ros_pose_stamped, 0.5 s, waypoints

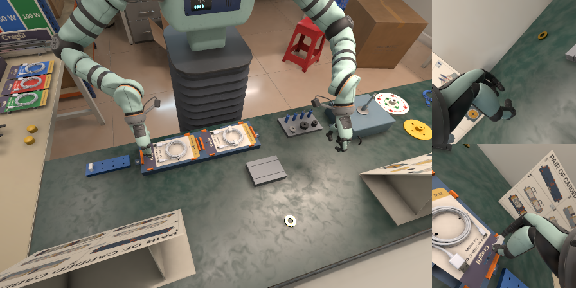R 353 -305 76, 0 -1 -100, 100 -1 0, 9, tips 13 24 104, 13 54 105, 5 37 53. L 516 303 107, 0 0 -100, -100 0 0, 12, tips 14 -22 91, 14 -57 92, 5 -37 62. Base. Camera 832 -221 723, -56 18 -81, 28 96 2
right_pose: {position: {x: 0.3533, y: -0.3050, z: 0.0764}, orientation: {x: 0.710, y: 0.705, z: -0.003, w: 0.002}}
right_gripper: {position: 0.0093}
right_thumb: {thumb_x: 0.0134, thumb_y: 0.0237, thumb_z: 0.1039}
right_index: {index_x: 0.0127, index_y: 0.0538, index_z: 0.1052}
right_middle: {middle_x: 0.0050, middle_y: 0.0375, middle_z: 0.0533}
left_pose: {position: {x: 0.5163, y: 0.3034, z: 0.1072}, orientation: {x: 0.708, y: -0.706, z: 0.000, w: 0.001}}
left_gripper: {position: 0.0124}
left_thumb: {thumb_x: 0.0144, thumb_y: -0.0220, thumb_z: 0.0906}
left_index: {index_x: 0.0142, index_y: -0.0571, index_z: 0.0918}
left_middle: {middle_x: 0.0054, middle_y: -0.0369, middle_z: 0.0621}
base: {forward: 0.0000, left: 0.0000, turn_left: 0.000}

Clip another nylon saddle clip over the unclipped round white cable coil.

right_pose: {position: {x: 0.3679, y: -0.2206, z: 0.0645}, orientation: {x: 0.706, y: 0.708, z: 0.000, w: -0.001}}
right_gripper: {position: 0.0000}
right_thumb: {thumb_x: 0.0150, thumb_y: 0.0421, thumb_z: 0.0975}
right_index: {index_x: 0.0163, index_y: 0.0350, index_z: 0.0984}
right_middle: {middle_x: 0.0050, middle_y: 0.0375, middle_z: 0.0532}
left_pose: {position: {x: 0.5163, y: 0.3034, z: 0.1070}, orientation: {x: 0.708, y: -0.706, z: 0.000, w: 0.001}}
left_gripper: {position: 0.0134}
left_thumb: {thumb_x: 0.0143, thumb_y: -0.0210, thumb_z: 0.0900}
left_index: {index_x: 0.0140, index_y: -0.0573, index_z: 0.0919}
left_middle: {middle_x: 0.0054, middle_y: -0.0369, middle_z: 0.0622}
base: {forward: 0.0001, left: 0.0002, turn_left: 0.000}
